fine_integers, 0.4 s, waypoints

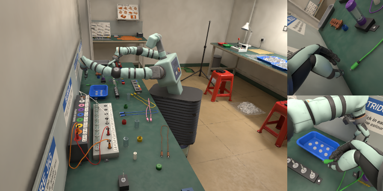R 526 262 155, -34 35 -87, 83 56 -10, 5, tips 13 29 105, 20 48 105, 6 47 105. L 758 323 86, 9 6 -99, -51 86 0, 21, tips 12 -22 105, 20 -56 106, 5 -56 105. Base. Camera -258 1689 747, 29 -85 -45, -94 -34 5
52562,26166,15519,-12732,-23236,-2032,539,1282,2940,10478,1987,4751,10524,591,4727,10545,75782,32327,8620,-7960,29301,484,2144,1235,-2228,10506,2011,-5638,10585,532,-5626,10537,0,0,0

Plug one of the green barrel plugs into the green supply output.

52573,26191,15508,-12744,-23222,-2030,0,1384,3974,10178,1860,4200,10351,505,4125,10348,75585,32031,7934,-7984,29286,490,2146,1248,-2165,10504,1968,-5711,10582,530,-5631,10534,3,-11,-2
